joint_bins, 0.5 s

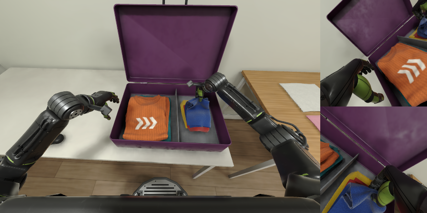R joints 47 36 -48 87 34 -73 39, 589 -224 137, -5 -1 -100, 100 -3 -5, 6, tips 2 24 123, 20 42 123, 3 48 125, -12 47 122, -27 87 110. L joints 19 48 -19 133 37 -82 33, 433 222 227, 13 -4 -99, -97 20 -13, 75, tips 15 -2 125, 21 -92 125, 4 -92 126, -13 -92 121, -28 -92 108. Torso joints 474. Base. Head 0 52. Camera 98 0 675, 62 0 -79, 0 -100 0

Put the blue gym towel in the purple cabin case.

138 106 124 74 133 147 107 0 128 128 128 128 128 128 128 128 128 128 128 128 128 128 128 128 128 128 128 128 128 128 199 128 128 128 128 128 128 128 128 128 128 128 128 128 128 128 128 128 128 128 128 128
